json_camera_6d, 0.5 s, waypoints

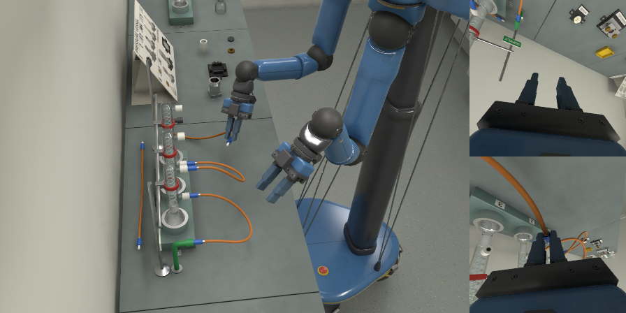R -13 -68 1807, -23 95 19, 92 28 -28, 13. L 81 87 1315, -62 74 24, 49 61 -62, 38. Base. Camera 2213, 1 -72 -70
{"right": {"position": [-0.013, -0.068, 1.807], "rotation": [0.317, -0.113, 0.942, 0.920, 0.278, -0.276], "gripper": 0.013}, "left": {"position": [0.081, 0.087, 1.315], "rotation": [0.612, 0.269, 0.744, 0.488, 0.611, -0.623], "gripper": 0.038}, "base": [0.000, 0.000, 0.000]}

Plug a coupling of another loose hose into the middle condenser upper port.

{"right": {"position": [-0.041, -0.071, 1.702], "rotation": [0.666, 0.098, 0.739, 0.569, 0.574, -0.588], "gripper": 0.000}, "left": {"position": [0.081, 0.087, 1.315], "rotation": [0.612, 0.269, 0.744, 0.488, 0.612, -0.623], "gripper": 0.038}, "base": [0.000, 0.000, 0.000]}
